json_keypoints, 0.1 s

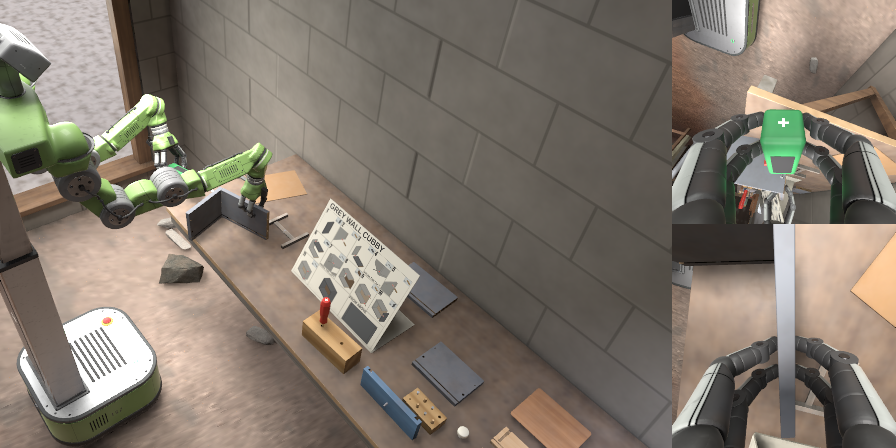R 627 -249 902, -4 12 -99, 96 29 0, 8, tips 19 -10 145, 18 14 146, -18 13 146, -18 -10 146. L 522 106 899, 0 -50 -87, 95 27 -16, 35, tips 18 24 146, 18 -27 145, -18 -26 146, -18 24 145. Base. Camera -293 -1588 2340, 53 52 -67, 75 -65 8
{"right": {"points": [632.2, -263.8, 1021.4, 614.2, -252.9, 902.5, 640.7, -245.0, 902.4], "thumb": [18.6, -10.1, 145.0], "index": [18.4, 13.6, 146.1], "middle": [-18.4, 13.3, 146.1], "ring": [-18.4, -10.4, 145.9]}, "left": {"points": [522.8, 165.2, 1003.6, 548.3, 113.2, 895.0, 496.4, 98.2, 903.8], "thumb": [18.0, 24.0, 146.3], "index": [18.4, -26.6, 145.2], "middle": [-18.4, -26.4, 145.8], "ring": [-18.4, 24.3, 145.5]}, "base": [0.0, 0.0, 0.000]}

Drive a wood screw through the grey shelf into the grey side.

{"right": {"points": [631.5, -263.2, 1020.5, 617.2, -251.1, 901.5, 636.4, -245.3, 901.5], "thumb": [18.5, 21.0, 124.9], "index": [18.4, -35.4, 105.1], "middle": [-18.4, -35.6, 105.7], "ring": [-18.4, 34.7, 111.9]}, "left": {"points": [523.8, 158.4, 1001.6, 542.5, 103.9, 894.5, 504.5, 93.0, 900.9], "thumb": [17.9, -11.3, 130.1], "index": [19.4, 24.0, 112.3], "middle": [-17.4, 24.5, 114.8], "ring": [-17.4, -24.7, 112.5]}, "base": [0.0, 0.1, 0.000]}
